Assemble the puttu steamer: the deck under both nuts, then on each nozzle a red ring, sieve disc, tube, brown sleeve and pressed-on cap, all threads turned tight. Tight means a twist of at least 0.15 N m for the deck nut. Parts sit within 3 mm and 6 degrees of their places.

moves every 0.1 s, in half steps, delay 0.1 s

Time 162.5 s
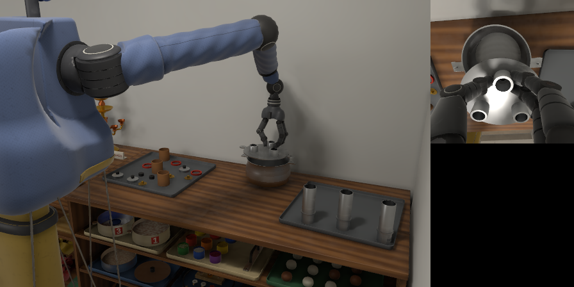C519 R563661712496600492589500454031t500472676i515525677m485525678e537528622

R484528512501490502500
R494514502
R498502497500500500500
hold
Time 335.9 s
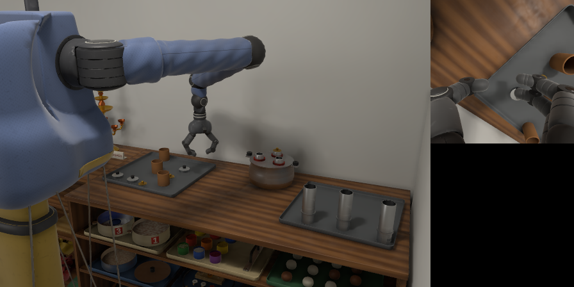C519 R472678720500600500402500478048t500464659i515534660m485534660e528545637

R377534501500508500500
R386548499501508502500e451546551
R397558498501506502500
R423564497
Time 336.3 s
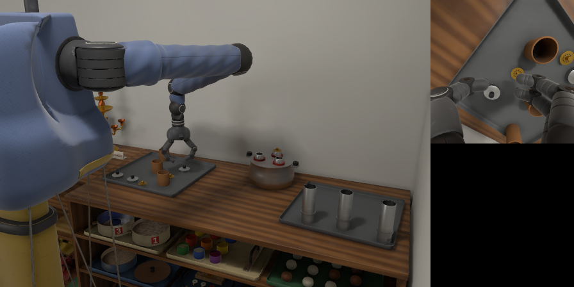C519 R451687720500600500402500483048t500464659i515534660m485534660e517554648

R450562499500502500500
R474552499
R490540500
R499520498
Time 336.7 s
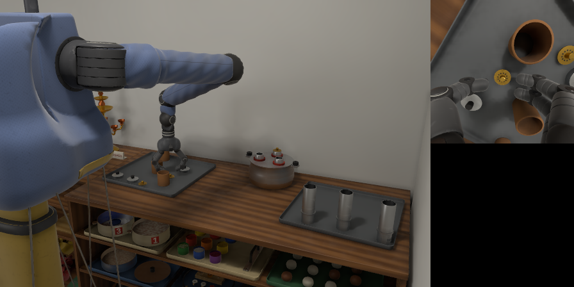C519 R445699720500600500401500484048t500464659i515534660m485534660e512563652

R499504498
hold
hold
hold
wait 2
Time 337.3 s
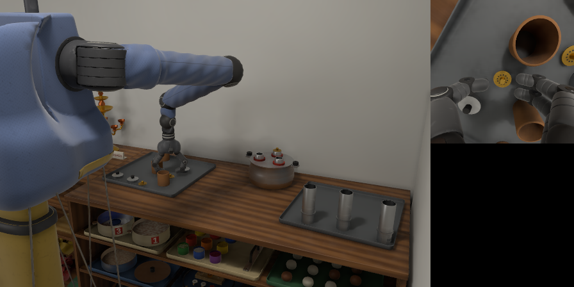C519 R445700720500600500401500483048t500464659i515534660m485534660e512564652

hold
R497500500
hold
R499498498
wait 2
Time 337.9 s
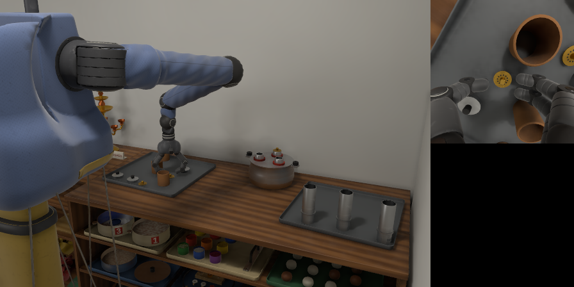C519 R445700720500600500401500483048t500464659i515534660m485534660e512564651

hold
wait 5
R497508500t500504500i500495500m500495500
R496518501
R496522501t500504500i500495500m500495500
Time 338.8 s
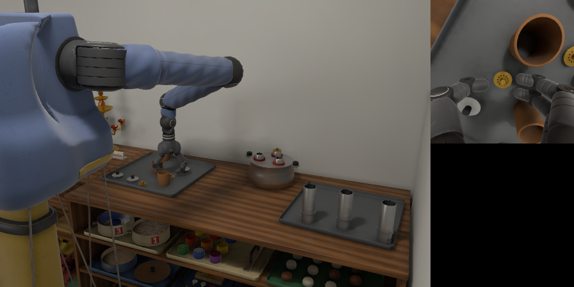C519 R445702720500600500401500483042t500467658i515531660m485531660e511565652

R498516501t500506500i500495500m500495500
R500508500i500495500m500495500
Rt500504500i500495500m500495500
Rt500503500i500495500m500495500
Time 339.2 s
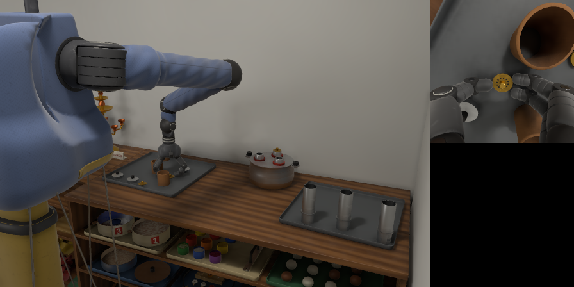C519 R445705720500600500401500483031t500472659i515526660m485526660e511567652

Ri500495500m500495500
Rt500498500i500499500m500495500
Rt500499500m500499500
Rt500501499i500499499m500500499
